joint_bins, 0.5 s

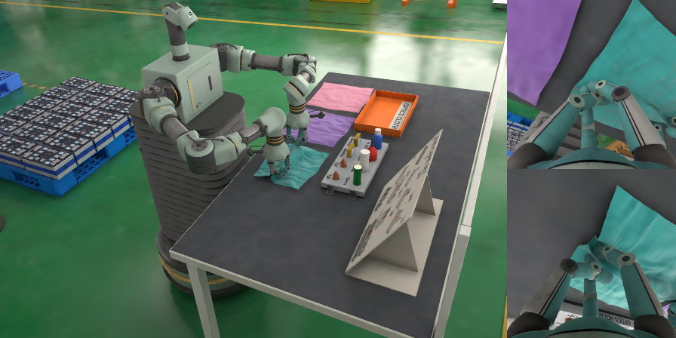R joints 81 32 -82 103 -136 117 119, 488 -133 16, -1 0 -100, -4 100 0, 10, tips 0 23 112, 10 6 147, -4 -2 142. L joints 83 21 -80 99 -142 128 4, 482 71 39, 0 7 -100, 88 -48 -3, 7, tips 0 1 144, -21 12 130, 2 -9 141. Torso joints 253. Base. Camera 1138 -1270 990, -45 68 -58, 86 49 -9

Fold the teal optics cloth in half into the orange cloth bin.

134 128 129 129 131 133 127 1 128 128 130 128 128 128 128 128 128 128 128 128 129 128 128 128 33 128 128 128 128 128 128 128 128 128 128 128 128 128
